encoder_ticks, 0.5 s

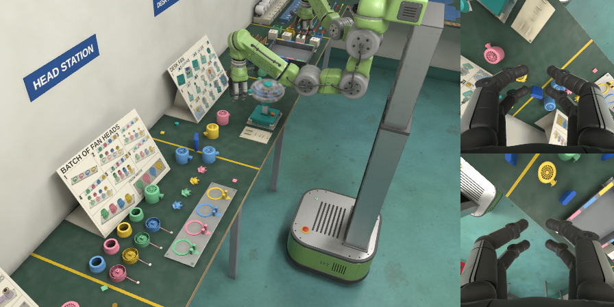R joints 40 4 67 47 105 164 110, 442 -498 266, 0 0 -100, 71 -70 0, 24, tips 19 -20 146, 18 20 146, -18 20 146, -18 -20 146. L joints 2 -1 68 51 109 161 56, 535 208 249, 1 -1 -100, -62 78 -1, 26, tips 18 21 146, 18 -21 146, -18 -20 147, -18 21 147. Torso joints 788. Base. Camera 1 1635 1197, 28 -72 -64, -92 -38 3
2502,2093,2814,2582,3246,3919,3301,24,19,-20,146,18,20,146,-18,20,146,-18,-20,146,2068,2033,2821,2629,3294,3876,2683,26,18,21,146,18,-21,146,-18,-20,147,-18,21,147,788,0,0,2048

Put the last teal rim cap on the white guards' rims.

2501,2092,2815,2583,3246,3919,3301,24,19,-20,146,18,20,146,-18,21,146,-18,-20,146,2087,2074,2533,2798,3458,3678,2828,26,18,21,147,18,-20,147,-18,-20,147,-18,20,147,788,0,0,2048
